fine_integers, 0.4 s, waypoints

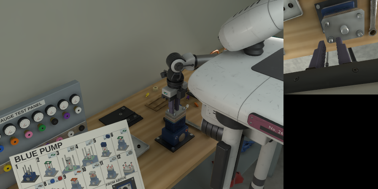R 496 -46 1021, 0 0 -100, 1 -100 0, 23. Base. Camera -176 714 1751, 64 -55 -54, -67 -74 -3
49570,-4556,102074,-31366,-210,-21,2331,0,0,0

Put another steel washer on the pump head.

55720,-3956,105978,-31410,1494,-85,2331,45,18,4
